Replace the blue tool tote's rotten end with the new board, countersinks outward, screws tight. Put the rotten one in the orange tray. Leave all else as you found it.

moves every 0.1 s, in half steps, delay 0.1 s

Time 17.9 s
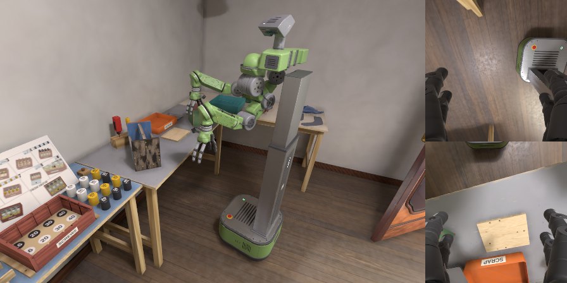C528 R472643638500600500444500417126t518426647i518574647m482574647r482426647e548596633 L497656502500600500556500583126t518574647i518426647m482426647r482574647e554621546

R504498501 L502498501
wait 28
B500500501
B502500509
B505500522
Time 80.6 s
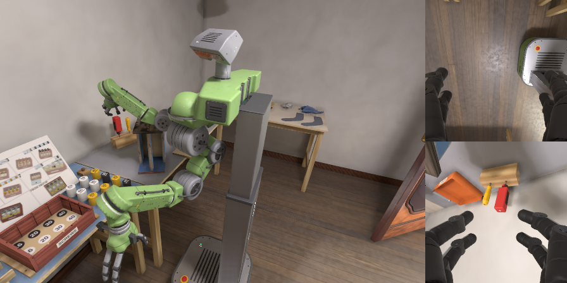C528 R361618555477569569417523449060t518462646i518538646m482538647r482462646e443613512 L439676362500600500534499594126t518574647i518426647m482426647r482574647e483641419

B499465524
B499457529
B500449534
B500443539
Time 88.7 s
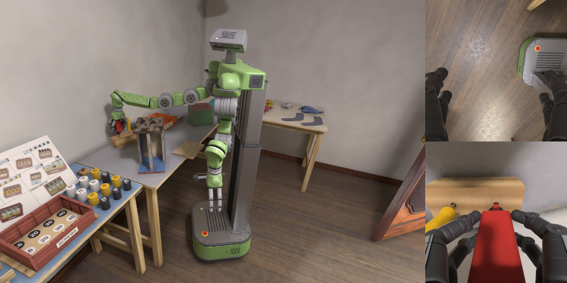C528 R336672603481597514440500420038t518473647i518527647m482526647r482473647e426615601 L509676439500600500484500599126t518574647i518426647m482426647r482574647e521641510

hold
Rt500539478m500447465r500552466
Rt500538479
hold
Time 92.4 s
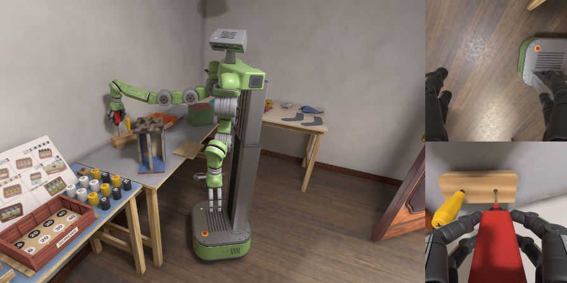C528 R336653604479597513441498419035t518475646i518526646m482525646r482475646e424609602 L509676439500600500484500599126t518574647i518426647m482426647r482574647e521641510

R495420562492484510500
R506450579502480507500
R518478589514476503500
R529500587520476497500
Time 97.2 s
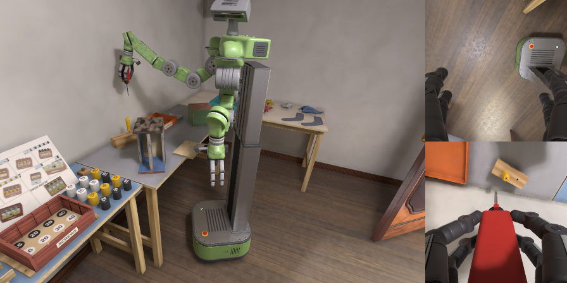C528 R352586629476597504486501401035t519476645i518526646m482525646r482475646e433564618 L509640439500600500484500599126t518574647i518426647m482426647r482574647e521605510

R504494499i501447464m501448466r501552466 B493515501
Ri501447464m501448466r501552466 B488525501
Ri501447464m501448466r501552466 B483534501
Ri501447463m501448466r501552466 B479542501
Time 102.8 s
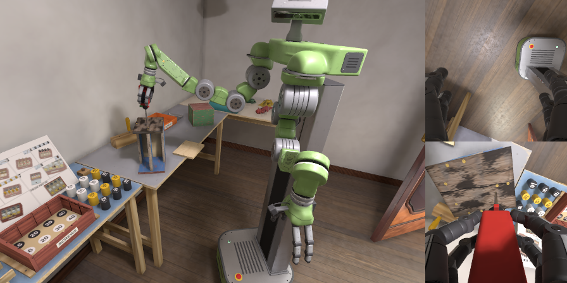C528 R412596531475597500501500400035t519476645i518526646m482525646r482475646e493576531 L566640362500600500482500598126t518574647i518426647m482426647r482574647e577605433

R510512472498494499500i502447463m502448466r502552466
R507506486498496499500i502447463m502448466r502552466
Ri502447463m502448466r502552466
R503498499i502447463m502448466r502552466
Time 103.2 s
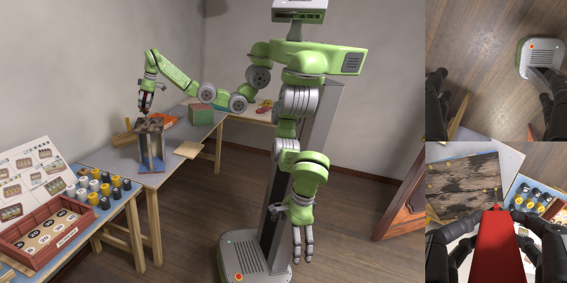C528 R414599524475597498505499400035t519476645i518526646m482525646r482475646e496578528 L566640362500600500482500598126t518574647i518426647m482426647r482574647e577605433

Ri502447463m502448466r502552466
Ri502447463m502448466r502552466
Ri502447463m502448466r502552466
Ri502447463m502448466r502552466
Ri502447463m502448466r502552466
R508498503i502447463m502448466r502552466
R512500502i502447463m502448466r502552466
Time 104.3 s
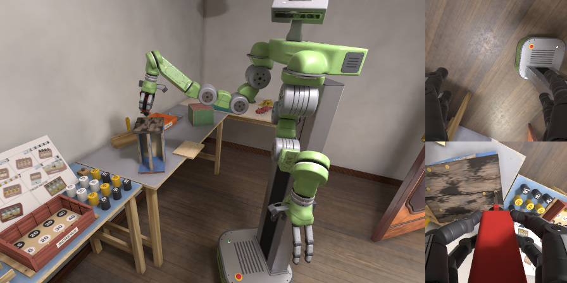C528 R415602524475597498506499400035t519475645i518526646m482525646r482475645e497580528 L566640362500600500482500598126t518574647i518426647m482426647r482574647e577605433

R502532501i502447464m502447467r502552467
R500538500i502447464m502447466r502552467
Rt500538479i500448466m500447465r500552466
R497536501
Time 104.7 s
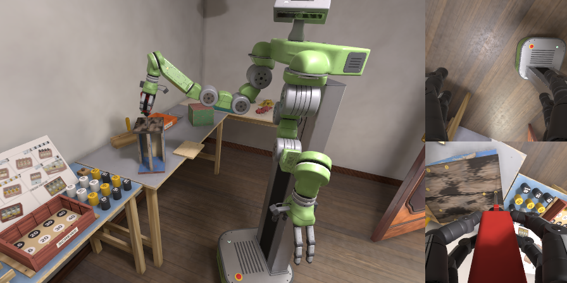C528 R416602524473596498505500400035t518476645i518526645m482525645r482475645e497582528 L567640362500600500482500598126t518574647i518426647m482426647r482574647e577605433

hold
R496534501
R497534501
hold
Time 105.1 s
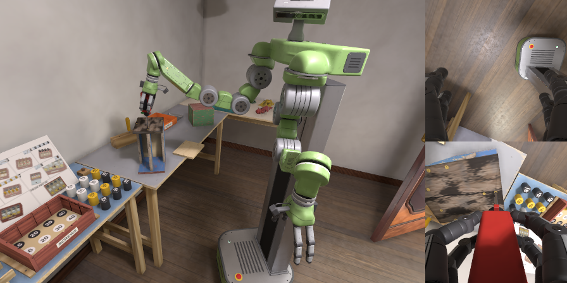C528 R416602524473596499505500400035t519476645i518526645m482525645r482475645e497582528 L567640362500600500482500598126t518574647i518426647m482426647r482574647e577605433

R497534501
R497534501
hold
hold
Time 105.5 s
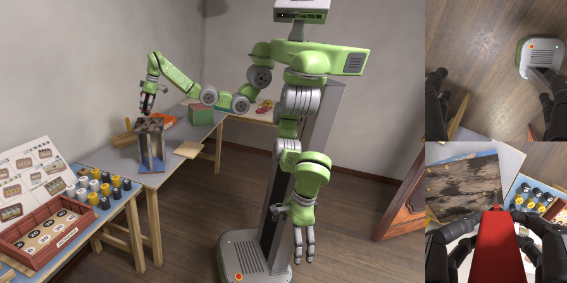C528 R416601524473596499505500400035t519476645i518526645m482525645r482475645e497582528 L567640362500600500482500598126t518574647i518426647m482426647r482574647e577605433

hold
hold
hold
hold
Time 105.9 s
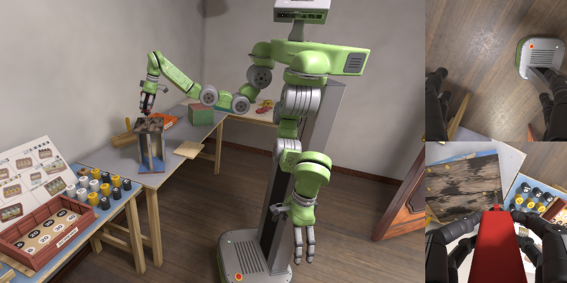C528 R416601524473596499505500400035t519476645i518526645m482525645r482475645e497582528 L567640362500600500482500598126t518574647i518426647m482426647r482574647e577605433

R497538501
R496538501
R496536501
hold
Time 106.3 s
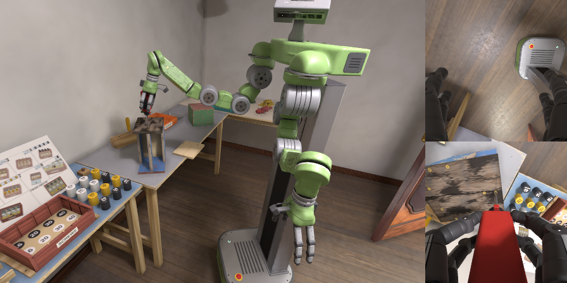C528 R416601524473596499505500400035t519476645i518526645m482525645r482475645e497582528 L567640362500600500482500598126t518574647i518426647m482426647r482574647e577605433

hold
R497536501
hold
hold
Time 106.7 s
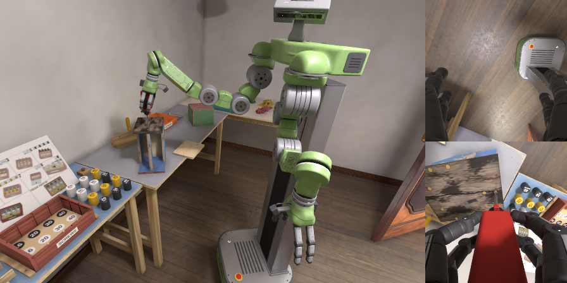C528 R416600524473596499505500400035t519476645i518526645m482525645r482475645e497581528 L567640362500600500482500598126t518574647i518426647m482426647r482574647e577605433

R495536502
hold
hold
R497536501
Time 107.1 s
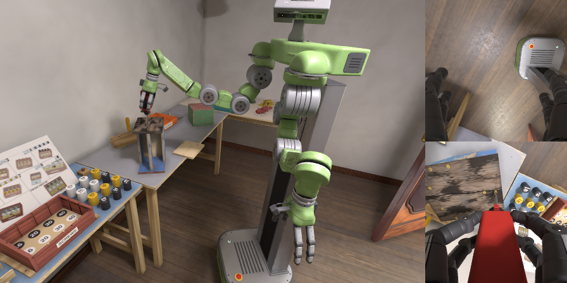C528 R416600524473596499505500400035t519476645i518526645m482525645r482475645e496581528 L567640362500600500482500598126t518574647i518426647m482426647r482574647e577605433

hold
hold
hold
hold
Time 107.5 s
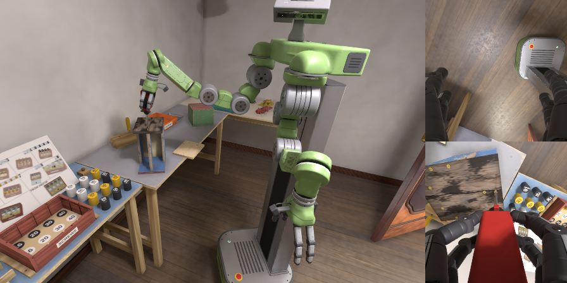C528 R416600524473596499505500400035t519476645i518526645m482525645r482475645e497581528 L567640362500600500482500598126t518574647i518426647m482426647r482574647e577605433

R495538502
R495538502
hold
hold
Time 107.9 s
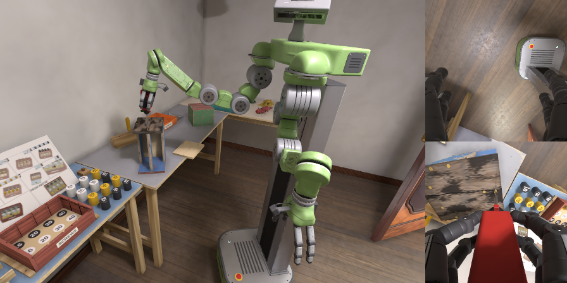C528 R416599524473596498505500400035t519476645i518526645m482525645r482475645e496580528 L567640362500600500482500598126t518574647i518426647m482426647r482574647e577605433

hold
hold
R497526501
R497512501
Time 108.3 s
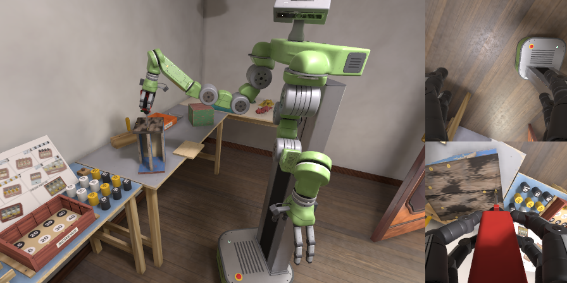C528 R416599524473596498505500400035t519476645i518526645m482525645r482475645e496581528 L567640362500600500482500598126t518574647i518426647m482426647r482574647e577605433

R496502501
R497492501
R502488501e500484500
R506482502e504482501 Le500502500
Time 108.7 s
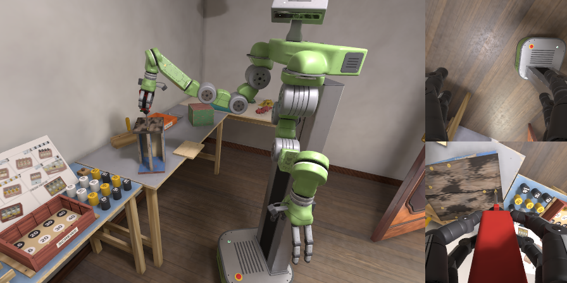C528 R415599524476597498505500400035t519476645i518526645m482525645r482475645e496578528 L566640362500600500482500598126t518574647i518426647m482426647r482574647e577605433

R508474501
R508470501
R504466499
R502466501
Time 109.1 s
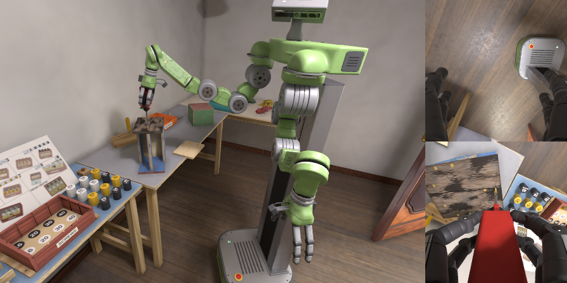C528 R415594524475597498506499400035t519476645i518526645m482525645r482475645e496574528 L567640362500600500482500598126t518574647i518426647m482426647r482574647e577605433

R500478500
hold
R504498501
hold
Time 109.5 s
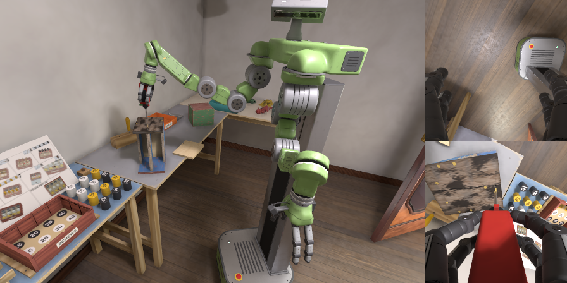C528 R415591524476597498506499400035t519476645i518526645m482525645r482475645e496571528 L566640362500600500482500598126t518574647i518426647m482426647r482574647e577605433

hold
R512496521500504500500
R521498543500510500500
R530498570500516500500
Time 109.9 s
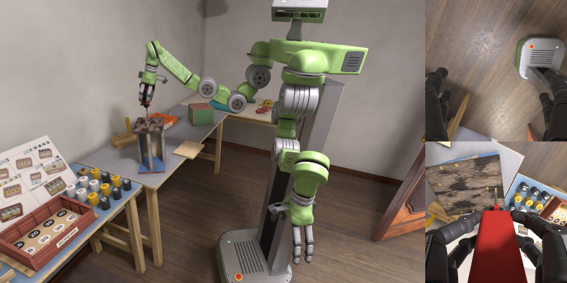C528 R416590527475597499504500400035t519476645i518526645m482525645r482475645e496571529 L566640362500600500482500598126t518574647i518426647m482426647r482574647e577605433

R538498590500520500500
R543498600500522500500
R543500600501522498500
R541500599501522498500
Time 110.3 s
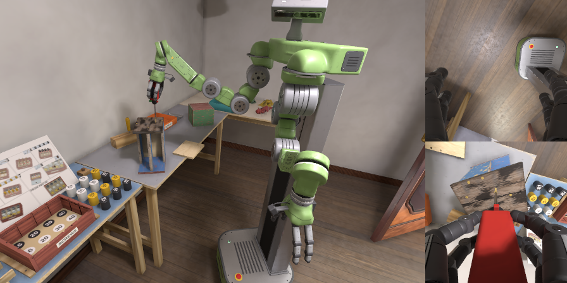C528 R423591545475597502489499401035t519476645i518526645m482525645r482475645e502573536 L566640362500600500482500598126t518574647i518426647m482426647r482574647e577605433

R542506597501522498500
R541520595501522498500
R538536590501520498500
R533554580501518498500
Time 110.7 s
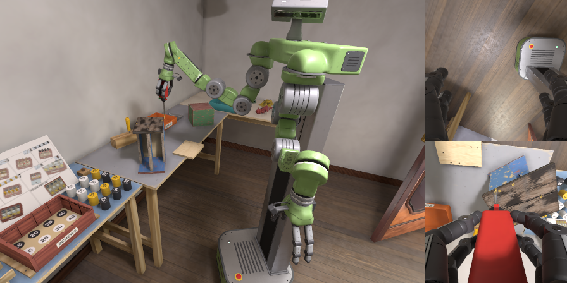C528 R431594565476597505474499403035t519476645i518526645m482525645r482475645e507575544 L566640362500600500482500598126t518574647i518426647m482426647r482574647e577605433

R532568573502518501500
R530574566502516501500
R530574566500516500500
R529574563500516500500
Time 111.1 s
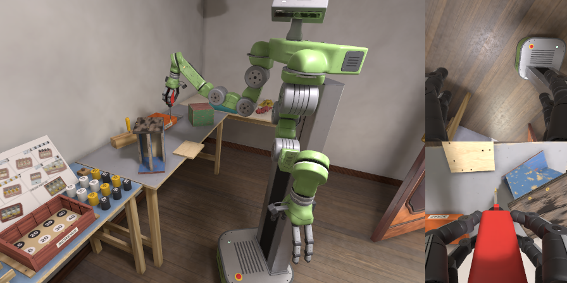C528 R437609581477597509463499407035t519476645i518526645m482525645r482475645e512587550 L566640362500600500482500598126t518574647i518426647m482426647r482574647e577605433

R530576566500514500500
R530576566502514501500
R528574565502516501500
R529574563500516500500
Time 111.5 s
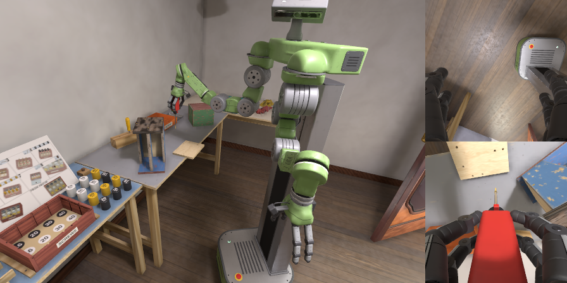C528 R442623593478597510454499411035t519476645i518526645m482525645r482475645e516599555 L566640362500600500482500598126t518574647i518426647m482426647r482574647e577605433

R529574563500514500500
R527570561502514501500
R526566558502514501500
R523556550502512501500
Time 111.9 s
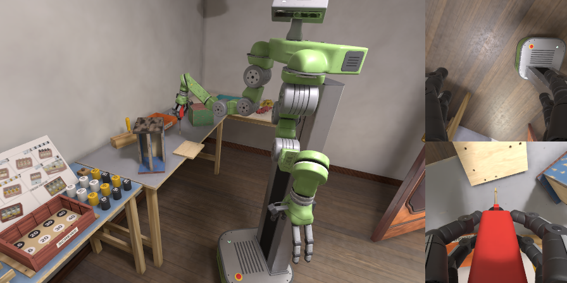C528 R448642608480597513443499418035t519476645i518526645m482525645r482475645e519608559 L566640362500600500482500598126t518574647i518426647m482426647r482574647e577605433

R520546541502510501500
R513530528502506501500
R511516517502504501500
R507506505
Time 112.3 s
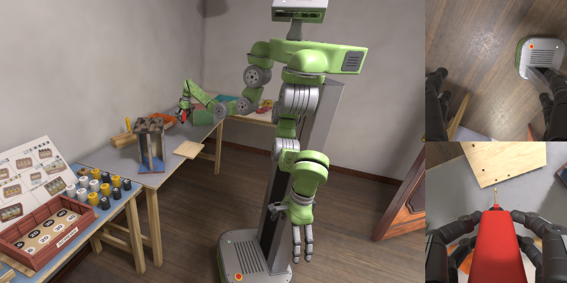C528 R451651617481597514438500421035t519476645i518526645m482525645r482475645e521611561 L566640362500600500482500598126t518574647i518426647m482426647r482574647e577605433

R504498499
hold
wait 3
R501496498
hold
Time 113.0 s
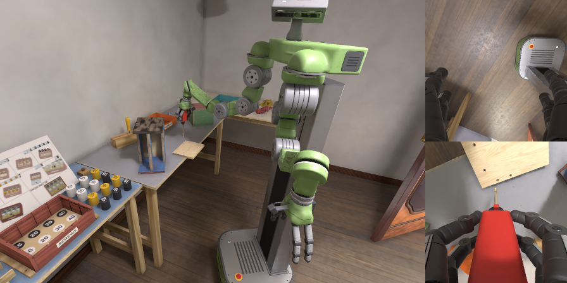C528 R451652617481597515438500422035t519476645i518526645m482525645r482475645e521612561 L566640362500600500482500598126t518574647i518426647m482426647r482574647e577605433

hold
hold
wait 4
R502514494
R501530492
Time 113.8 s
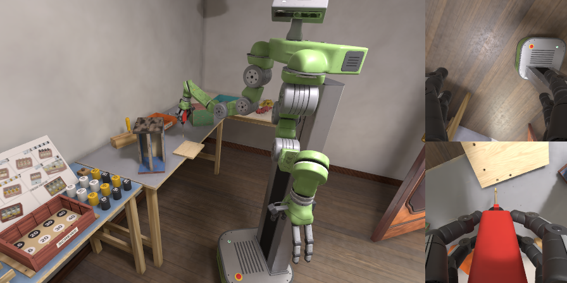C528 R451652617481597515438500422035t519476645i518526645m482525645r482475645e521612561 L566640362500600500482500598126t518574647i518426647m482426647r482574647e577605433

R501536490
R501528492
R503516492
R501502496
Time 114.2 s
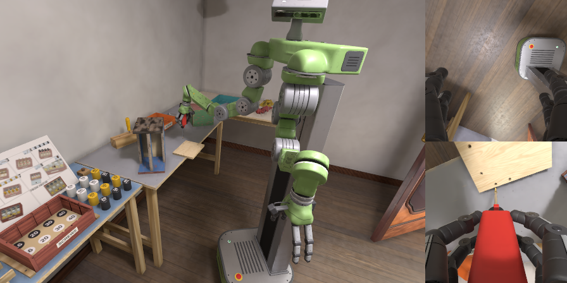C528 R451660616481597515438500422035t519476645i518526645m482525645r482475645e522615560 L566640362500600500482500598126t518574647i518426647m482426647r482574647e577605433

hold
hold
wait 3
R508502496
R510506495
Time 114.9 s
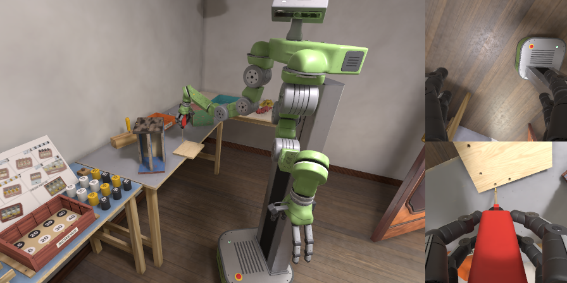C528 R451660615481597515438500422035t519476645i518526645m482525645r482475645e522615560 L566640362500600500482500598126t518574647i518426647m482426647r482574647e577605433

R510508495
R506506496
R503512497498500499500
R503516499
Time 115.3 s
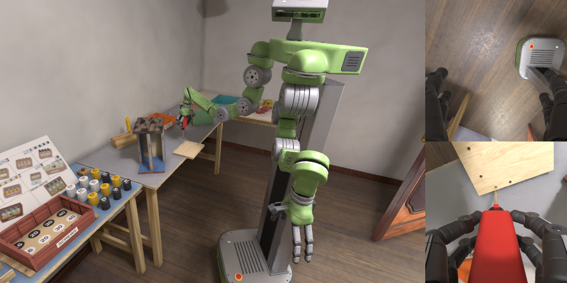C528 R452662615481597515438500422035t519476645i518526645m482525645r482475645e524616559 L566640362500600500482500598126t518574647i518426647m482426647r482574647e577605433

R503516499
R504512495504500501500
R511506481514500507500
R519502464527500514500
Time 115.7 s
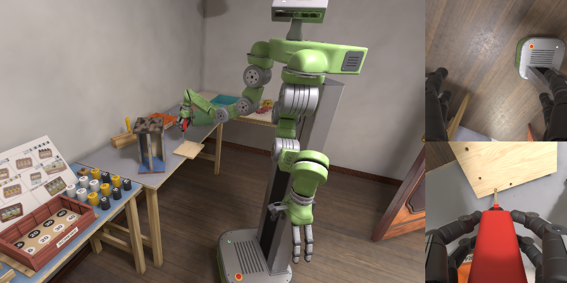C528 R452666614481597516438501422035t519476645i518526645m482525645r482475645e524617559 L566640362500600500482500598126t518574647i518426647m482426647r482574647e577605433

R524502455535500516500
R524504455536500519500
R522508457534500518500
R520512460533500516500
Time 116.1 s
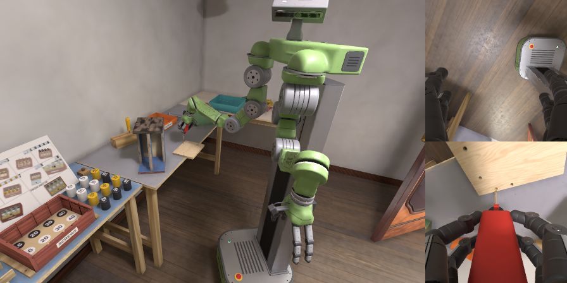C528 R456667606469587538437512423035t519476645i518526645m482525645r482475645e538627545 L566640362500600500482500598126t518574647i518426647m482426647r482574647e577605433

R514506473522500510500
R508494490
R499474504492500497500
R496460511482500491500
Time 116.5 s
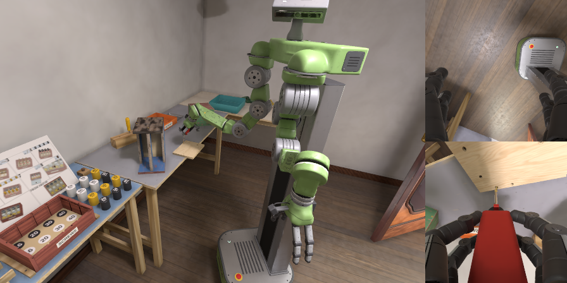C528 R458668602465580549436518425035t519476645i518526645m482525645r482475645e548631537 L566640362500600500482500598126t518574647i518426647m482426647r482574647e577605433

R491444520472500488500
R490438528469500485500
R487432531469500485500
R487438530473500486500
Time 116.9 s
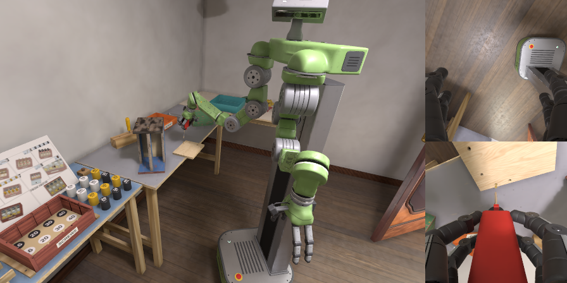C528 R456657606472590533437509423035t519476645i518526645m482525645r482475645e537625545 L566640362500600500482500598126t518574647i518426647m482426647r482574647e577605433

R491458518484500492500
R500480506492500497500
hold
hold
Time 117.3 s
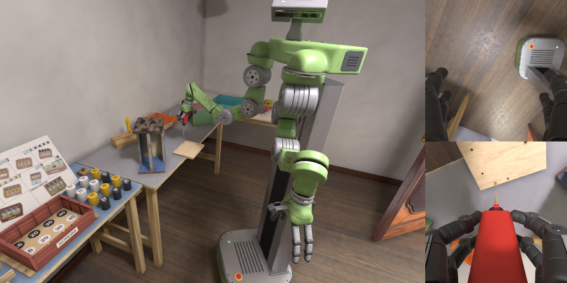C528 R455651610477594523438504422035t519476645i518526645m482525645r482475645e529618553 L566640362500600500482500598126t518574647i518426647m482426647r482574647e577605433

hold
hold
hold
R494480487500496500500
R487460472498492499500
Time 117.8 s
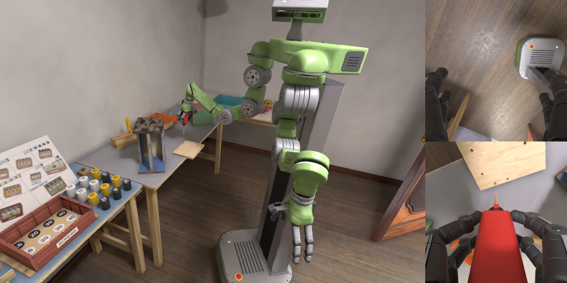C528 R455651609477594523438504422035t519476645i518526645m482525645r482475645e528618553 L566640362500600500482500598126t518574647i518426647m482426647r482574647e577605433

R478436454498488499500
R473422444497486497500
R469414438497484497500
R467414437497484497500
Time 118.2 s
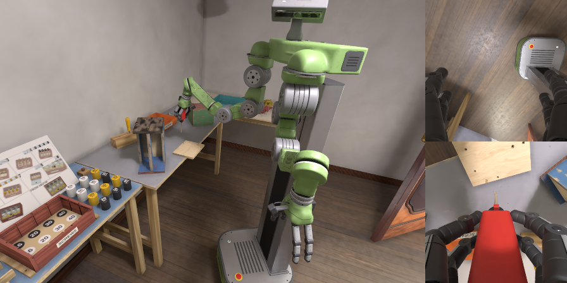C528 R450640601476595520444503417035t519476645i518526645m482525645r482475645e525613552 L566640362500600500482500598126t518574647i518426647m482426647r482574647e577605433

R467414437497484497500
R467412437495484496500
R468414436495484496500
R466418435494482498500
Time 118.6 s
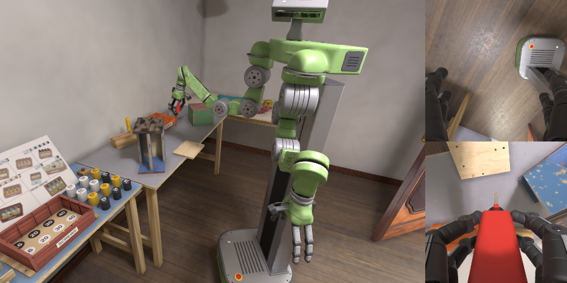C528 R443623588476596515454503411035t519476645i518526645m482525645r482475645e517603551 L566640362500600500482500598126t518574647i518426647m482426647r482574647e577605433

R463422430496482499500
R462424427496482499500
R461430423496480499500
R460438420496478499500
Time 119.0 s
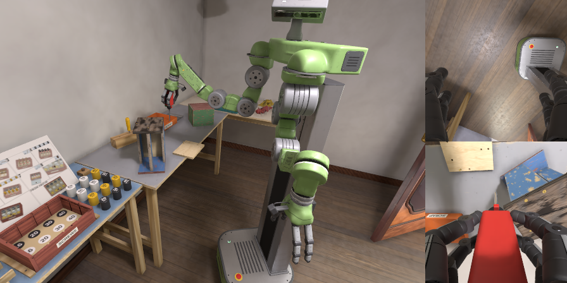C528 R435607574476597510466501406035t519476645i518526645m482525645r482475645e510589547 L566640362500600500482500598126t518574647i518426647m482426647r482574647e577605433

R458450415498478499500
R457460411498478499500
R457474406498478499500
R455486406500478500500
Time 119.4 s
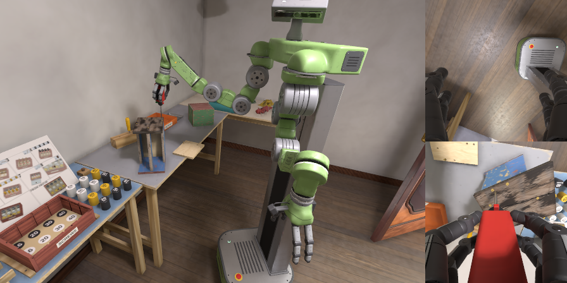C528 R425597556477597505481500402035t519476645i518526645m482525645r482475645e503579542 L566640362500600500482500598126t518574647i518426647m482426647r482574647e577605433

R457494413499480502500
R462498421499482502500
R471504437499486502500
R481510453499488502500
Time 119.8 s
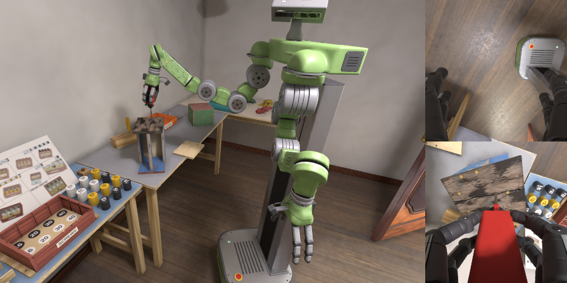C528 R417596539477597502494500400035t519476645i518526645m482525645r482475645e495576534 L566640362500600500482500598126t518574647i518426647m482426647r482574647e577605433

R492516476
R498516493
Re525472502
R503500503499500502500
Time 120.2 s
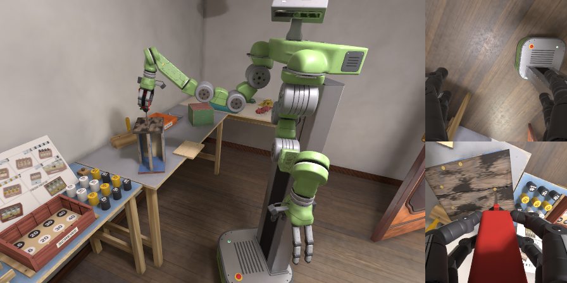C528 R412599531477597500501500400035t519476645i518526645m482525645r482475645e493578531 L566640362500600500482500598126t518574647i518426647m482426647r482574647e577605433

hold
Re525460500
Re525458500
hold
R506498502
hold
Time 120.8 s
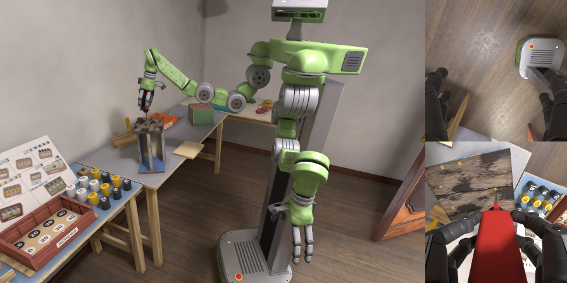C528 R412600531476597500501500400035t519476645i518526645m482525645r482475645e493579531 L566640362500600500482500598126t518574647i518426647m482426647r482574647e577605433

hold
hold
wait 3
R506498500
R510500501
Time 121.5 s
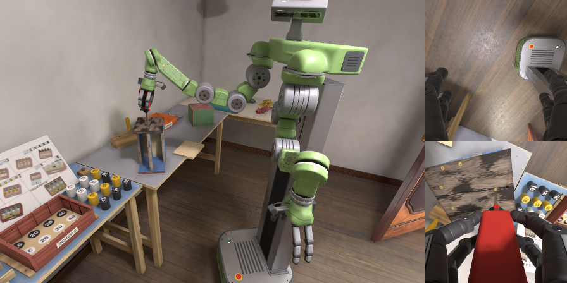C528 R412600531476597500501500400035t519476645i518526645m482525645r482475645e493579531 L566640362500600500482500598126t518574647i518426647m482426647r482574647e577605433

R510506501
R506512500
R503518499
R503524499
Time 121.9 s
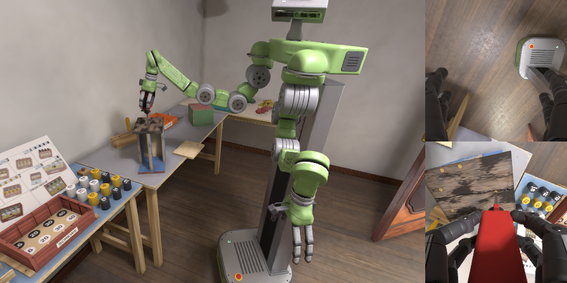C528 R413601531476597500501500400035t519476645i518526645m482525645r482475645e494581531 L566640362500600500482500598126t518574647i518426647m482426647r482574647e577605433

R502534501
R502540501
R499538502
R497536501
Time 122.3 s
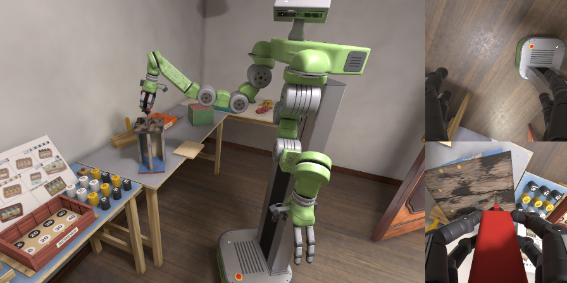C528 R414602531474597500500500400035t519476645i518526645m482524645r482475645e494583531 L567640362500600500482500598126t518574647i518426647m482426647r482574647e577605433

hold
hold
R497536503
hold
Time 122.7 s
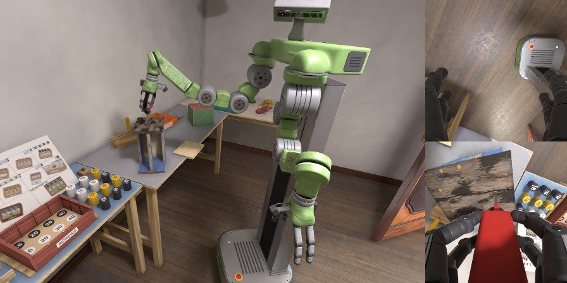C528 R414602531474597501500501400035t519476645i518526645m482524645r482475645e494583531 L567640362500600500482500598126t518574647i518426647m482426647r482574647e577606433

R497536503
hold
hold
R497536503
